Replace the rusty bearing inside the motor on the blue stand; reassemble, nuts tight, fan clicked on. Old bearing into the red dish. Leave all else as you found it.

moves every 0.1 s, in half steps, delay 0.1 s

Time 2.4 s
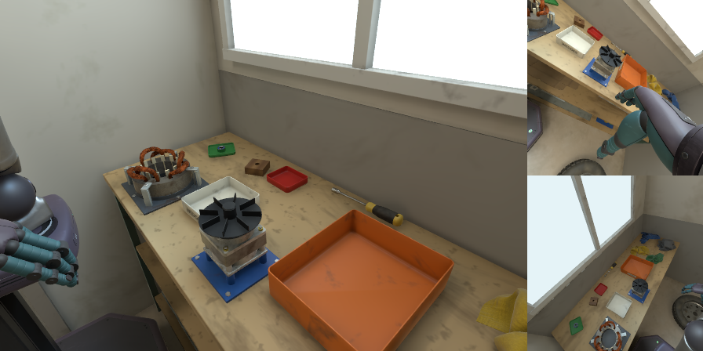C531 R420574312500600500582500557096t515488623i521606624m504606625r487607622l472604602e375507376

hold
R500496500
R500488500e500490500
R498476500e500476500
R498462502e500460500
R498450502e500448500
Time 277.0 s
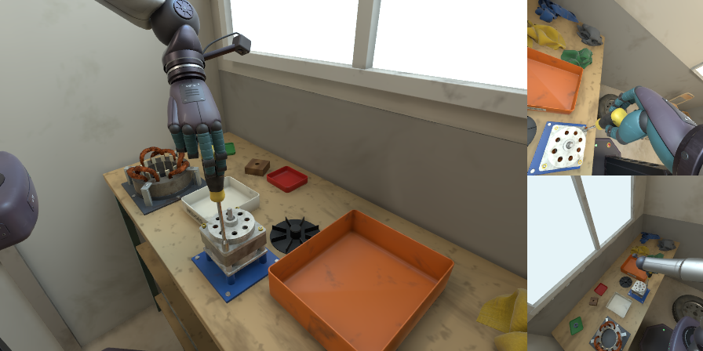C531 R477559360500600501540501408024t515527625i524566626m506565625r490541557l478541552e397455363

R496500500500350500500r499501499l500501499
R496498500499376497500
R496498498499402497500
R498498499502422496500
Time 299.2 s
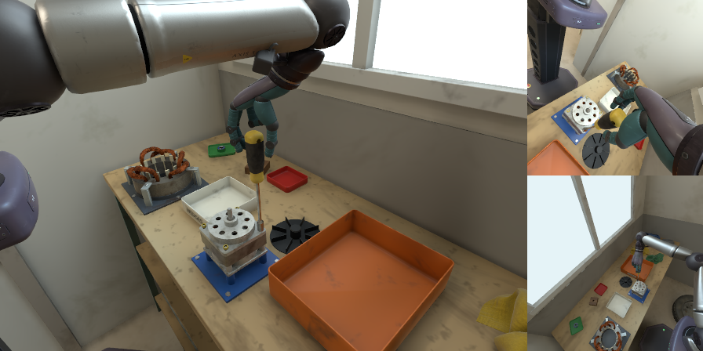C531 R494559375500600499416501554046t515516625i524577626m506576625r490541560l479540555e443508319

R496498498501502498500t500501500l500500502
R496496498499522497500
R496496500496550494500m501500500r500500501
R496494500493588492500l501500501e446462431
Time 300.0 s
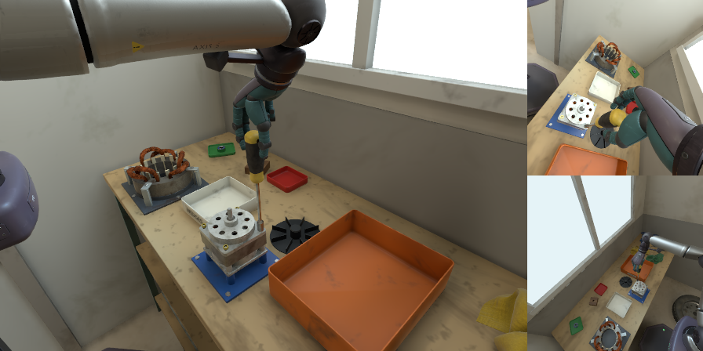C531 R494558375503600493456508590044t515517625i524576626m507576625r490540566l479540559e433500308

R499500502490662498500
R499502502489662499500
R502500501488662501500
R503500499489660504500e429366652
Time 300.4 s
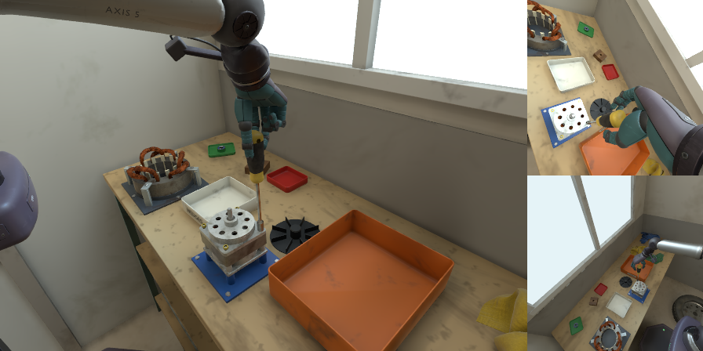C531 R494558375497599487526514595044t515517625i524576626m507576625r490540566l478539559e418481308

R503496497491658505500
R504494495493658506500
R505492494495660506500e478452644
R503490493496662509500
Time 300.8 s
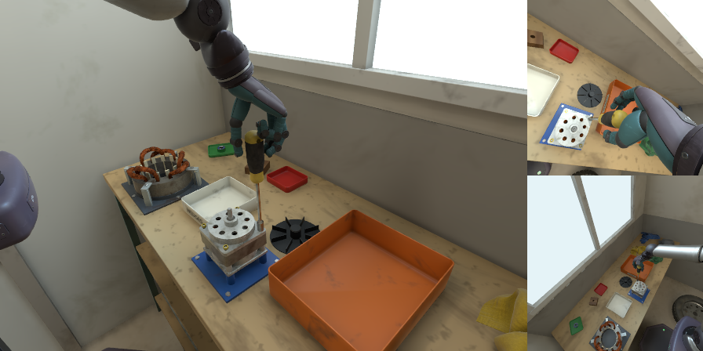C531 R493559375480598490591522535044t515517625i524576626m507576625r490540566l478539559e409463332

R502490490498662510500
R501494489499662511500
R499496488502662510500e535516562
R495498491505662509500e539522549
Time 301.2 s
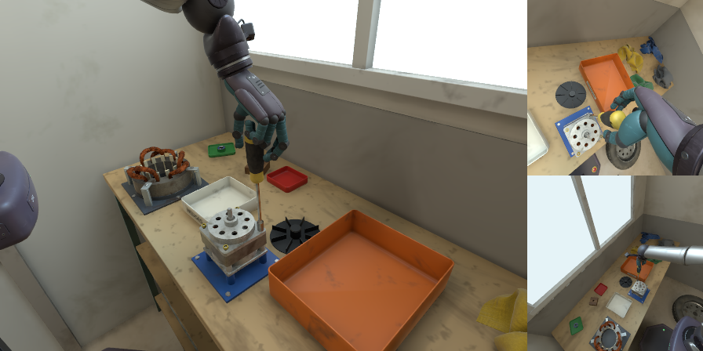C531 R494559375474596507590527466044t515517625i524576626m507576625r490540566l478539559e409460348

R493498492507662508500e540524538
R490498493510662507500e537524530
R487498494511662505500
R486500496513662501500
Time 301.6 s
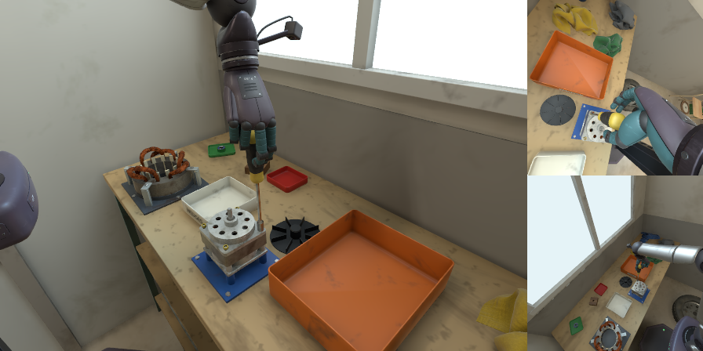C531 R494558374488594531524534409044t515517625i524576626m507576625r490540566l478539559e415463354

R486500498513662500500
R487502500512662497500e507506508
R488504503511660494500e502502505
R489506504510638493500
